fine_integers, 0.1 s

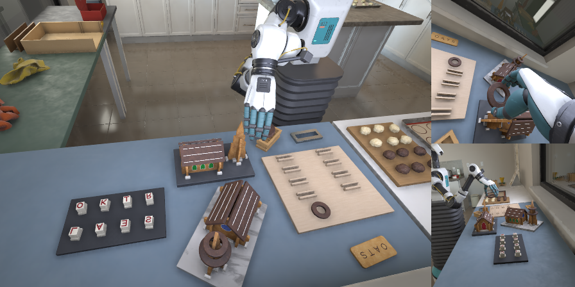R 539 -431 206, 3 4 -100, 93 -36 1, 65, tips 18 9 125, 21 89 126, 4 89 125, -12 98 122, -27 99 105. Base. Camera 998 -679 624, -69 17 -70, 20 98 4
53932,-43126,20604,-25757,-17655,-735,6504,1773,892,12498,2078,8919,12589,369,8874,12538,-1226,9815,12182,-2739,9851,10537,0,0,0

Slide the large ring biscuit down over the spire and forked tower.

49786,-46172,21250,-26910,-16296,-369,5042,1836,1944,12483,2049,8331,12613,322,8409,12516,-1228,9877,12188,-2732,9853,10574,-14,2,2
